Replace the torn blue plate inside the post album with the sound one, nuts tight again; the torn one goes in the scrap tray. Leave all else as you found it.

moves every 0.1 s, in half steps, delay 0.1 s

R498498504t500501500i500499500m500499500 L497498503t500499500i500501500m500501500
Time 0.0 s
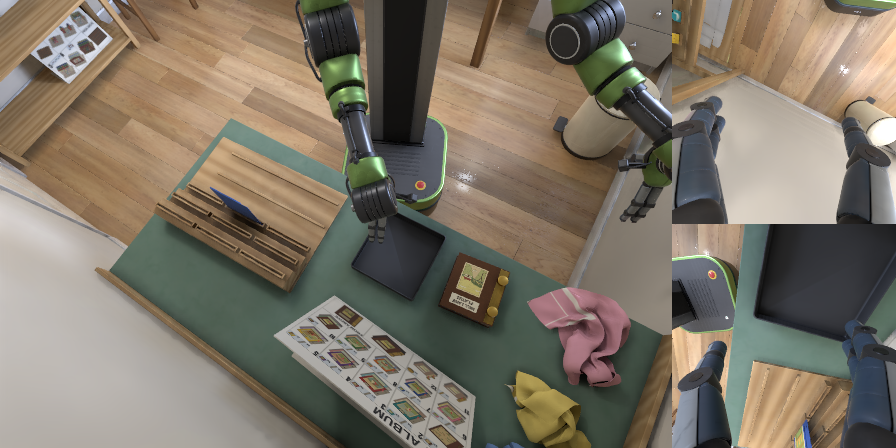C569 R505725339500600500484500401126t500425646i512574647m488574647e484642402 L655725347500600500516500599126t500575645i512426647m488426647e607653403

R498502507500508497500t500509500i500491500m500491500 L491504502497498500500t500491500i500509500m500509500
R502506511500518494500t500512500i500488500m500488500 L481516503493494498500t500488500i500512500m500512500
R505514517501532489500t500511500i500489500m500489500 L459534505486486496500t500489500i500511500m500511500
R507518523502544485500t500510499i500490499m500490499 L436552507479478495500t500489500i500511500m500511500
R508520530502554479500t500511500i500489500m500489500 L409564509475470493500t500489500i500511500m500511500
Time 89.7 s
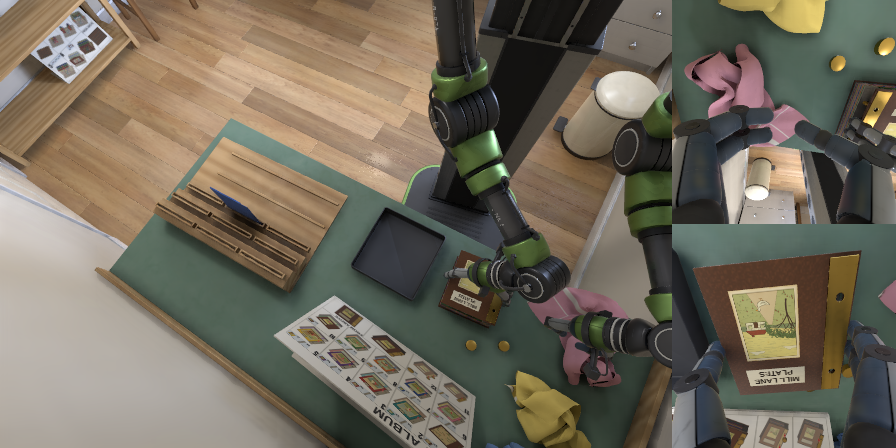C569 R563740292501600499590499457126t500426645i512573647m488573646e545655360 L604725261500600500410500543021t500519629i512481631m488481630e629663340

R453482513501494499500
R434476519500492500500
R415472528500492500500
R405470535500492500500
R397470541500494500500
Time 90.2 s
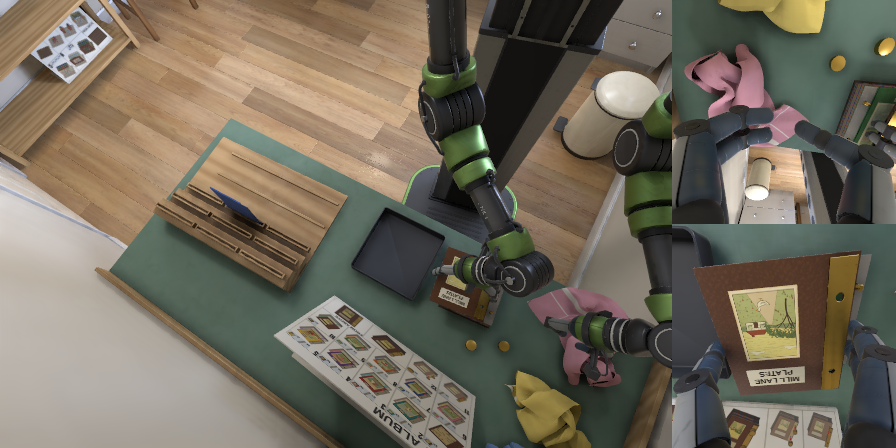C569 R551736295502600500592498461126t500426645i512573647m488573646e537660369 L604725261500600500410500543021t500519629i512481631m488481630e629663340

R396472548500496500500
R397478553
R404482555
R417488551501502501500
R431492543501504501500
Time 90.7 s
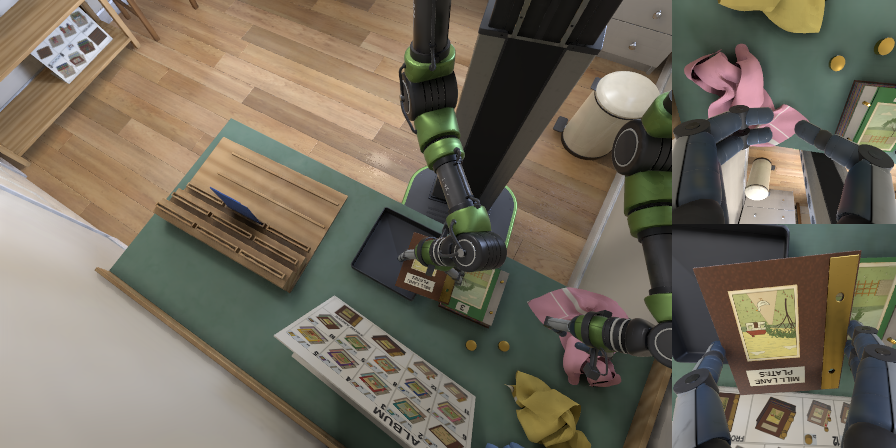C569 R531731305502600500593498463126t500426645i512573647m488573646e530664384 L604725261500600500410500543021t500519629i512481631m488481630e629663340

R452496533
R466498525
R472498520500502500500
R469498522
R459500529500504500500
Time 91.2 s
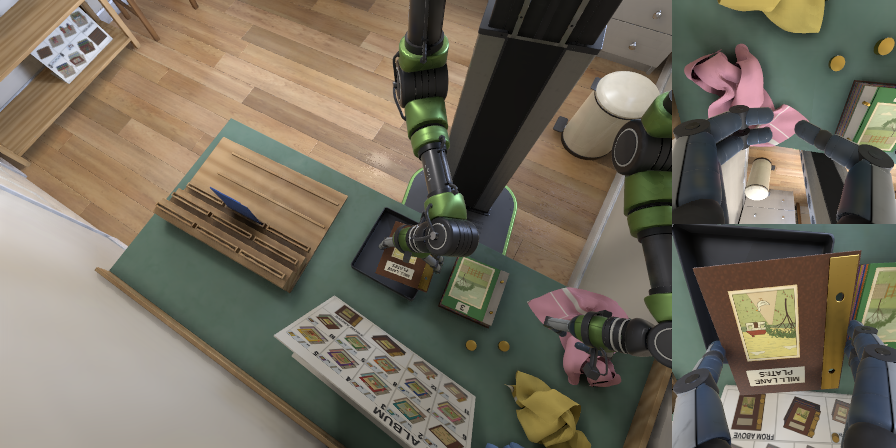C569 R521731311502600501592498461126t500426645i512573647m488573646e528665390 L604725261500600500410500543021t500519629i512481631m488481630e629663340

R444500540501506501500
R428504552501508501500
R416504559500508500500
R409508566500508500500i500494502m500490503
R406510569500508500500
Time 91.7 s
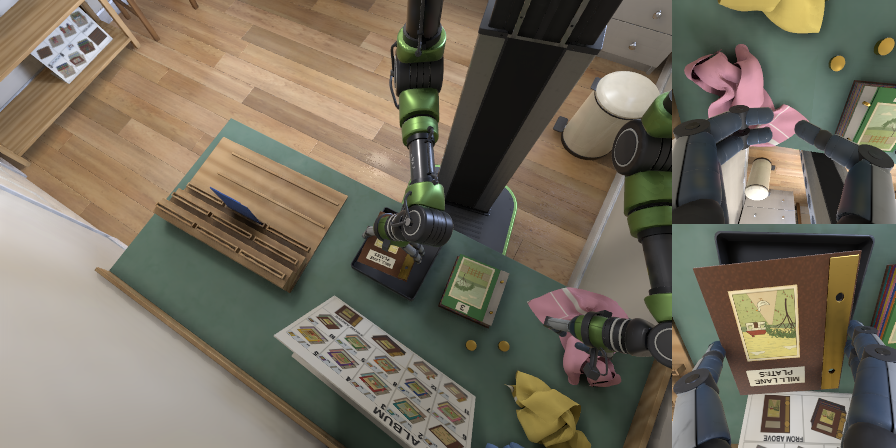C569 R506732322503600501590498456126t500426645i512573646m488573646e528665399 L604725261500600500410500543021t500519629i512481631m488481630e629663340

R405512567501508501500
R405514567501508501500
R403514566501508501500
R403516566
R403516566500504503500
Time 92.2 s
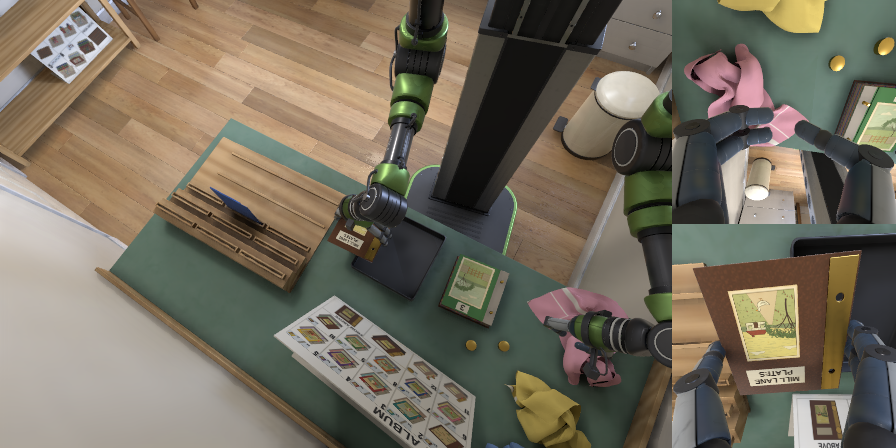C569 R488734334503600501588498452126t500426645i512573646m488573646e531665406 L604725261500600500410500543021t500519629i512481631m488481630e629663340

R403520566500504503500
R405520567
R405522567501502501500
R410524565
R419526560
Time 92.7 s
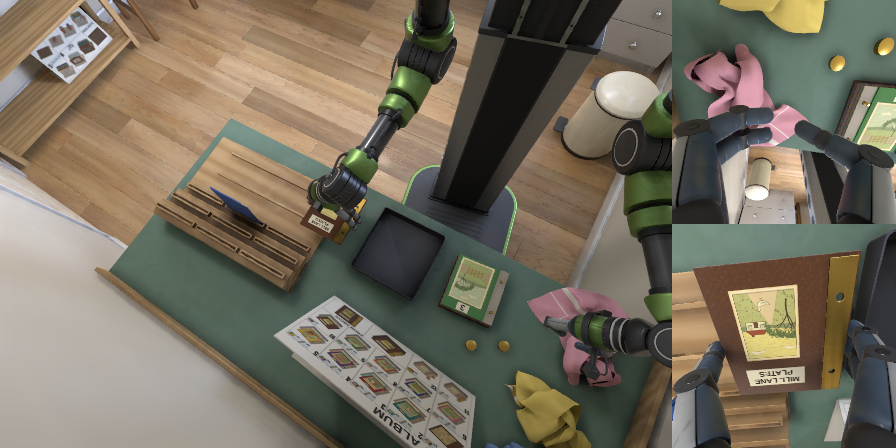C569 R469739348503600501587498450126t500426645i512573646m488573646e534664405 L604725261500600500410500543021t500519629i512481631m488481630e629663340

R438528548
R457532536
R476534521
R490532509
R497528503
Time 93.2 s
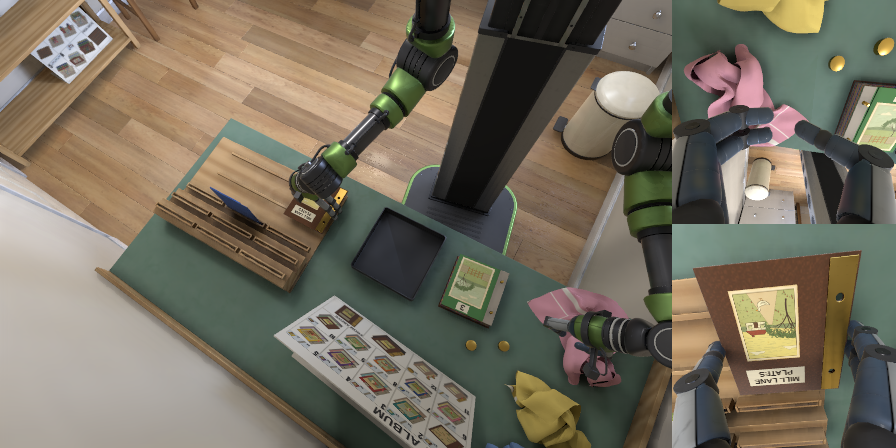C569 R458746356503600502587498450126t500426645i512573646m488573646e533665402 L604725261500600500410500543021t500519629i512481631m488481630e629663340

R500526500
hold
hold
R500502503
hold
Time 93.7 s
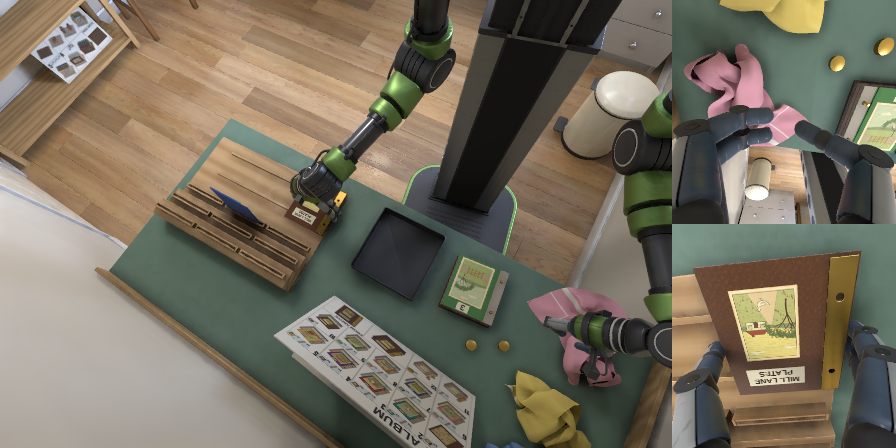C569 R458750356502600502587499450126t500426645i512573646m488573646e532665402 L604725261500600500410500543021t500519629i512481631m488481630e629663340

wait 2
Rt500505502i500497501m500495502
Rt500501500i500499500m500500501
Rt500498500i500501500m500502500
Rt500497499i500503499m500502500
Rt500496499i500504499m500503499
Rt500493496i500507496m500507496
Rt500490494i500507495m500508495
hold
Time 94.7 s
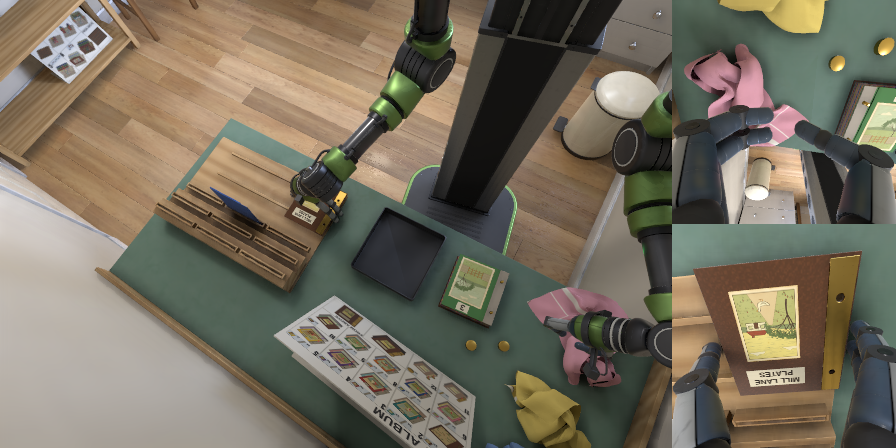C569 R458750356502600502587499450126t500417641i512580643m488580643e532665402 L604725261500600500410500543021t500519629i512481631m488481630e629663340

Rt500497498
Rt500501500i500502499
Rt500502501
hold
R500490500
R500474500
R515462492
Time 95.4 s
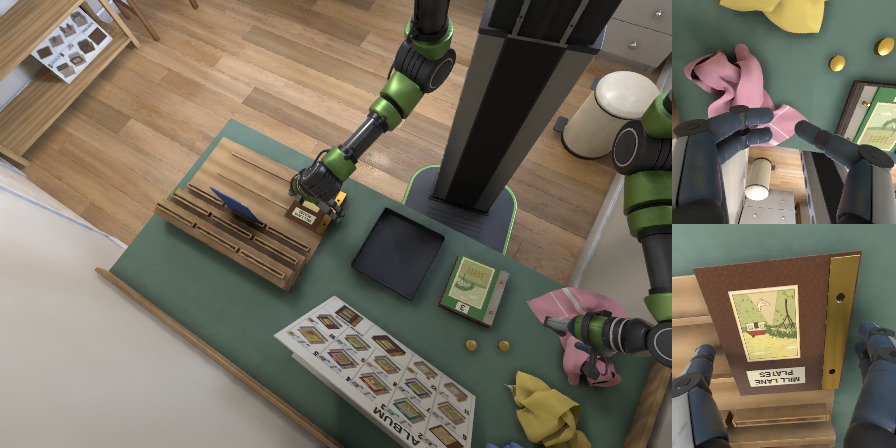C569 R458748356503600502587499450126t500415640i512584641m488584641e532665402 L604725261500600500410500543021t500519629i512481631m488481630e629663340

R542454478
R574456460
R602460443500502500500
R621468434
R631474427499500499500
